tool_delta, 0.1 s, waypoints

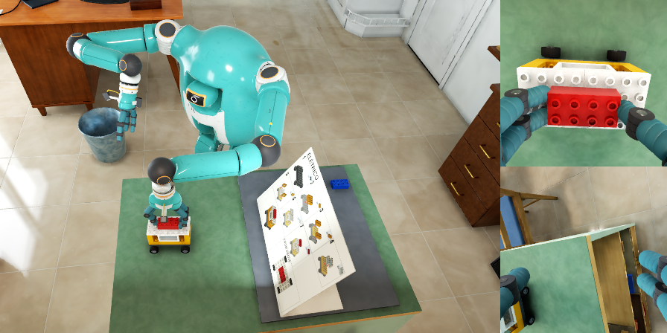R -369 945 956, -14 88 -45, 2 45 89, 99, tips 0 -59 146, 12 58 147, -12 58 147. L -176 991 626, -1 100 -2, -100 -1 -5, 57, tips 0 37 145, 12 -37 146, -12 -37 146. Base. Camera 1964, 6 75 66, 100 -8 0

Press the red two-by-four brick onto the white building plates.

R499499500500500500501t500500500i500500500m500500500 L500498500502500500485t500470491i500526494m500524494 B500500500
